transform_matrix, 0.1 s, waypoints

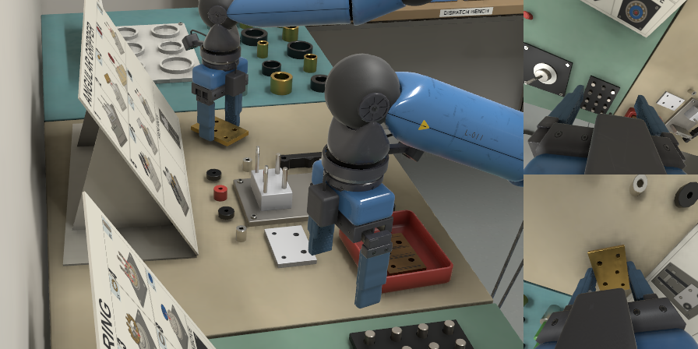R 566 -392 22, 0 0 -100, 79 61 0, 58. L 534 216 162, 0 0 -100, 24 -97 0, 94. Base. Camera 819 961 770, -20 -83 -52, -98 22 4
right matrix: -0.609 0.794 0.000 0.566 0.794 0.609 0.002 -0.392 0.001 0.001 -1.000 0.022; gripper: 0.058
left matrix: 0.971 0.241 -0.003 0.534 0.241 -0.971 -0.003 0.216 -0.003 0.002 -1.000 0.162; gripper: 0.094
base: 0.000 0.000 0.000

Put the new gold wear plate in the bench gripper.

right matrix: -0.506 0.862 0.001 0.556 0.862 0.506 0.001 -0.342 0.000 0.001 -1.000 0.065; gripper: 0.048
left matrix: 0.971 0.241 -0.002 0.534 0.241 -0.971 -0.003 0.216 -0.003 0.003 -1.000 0.162
